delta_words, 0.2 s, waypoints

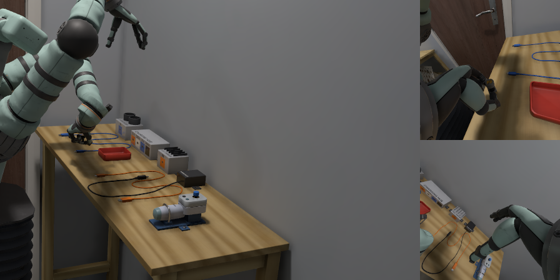R -225 186 1568, 0 100 0, 87 0 49, 81, tips 13 -10 103, 18 89 104, 3 90 105. L -377 550 1747, 18 88 44, 94 -2 -35, 6, tips 15 -26 90, 15 -51 91, 5 -37 54. Base. Camera 614, 3 27 96, 100 -9 0

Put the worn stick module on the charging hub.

R right 1 tipaway 0 L right 40 up 10 away 30 tipnear 1 cw 8 tipright 1 close 6t501496499i500503498m500500500 B501500500
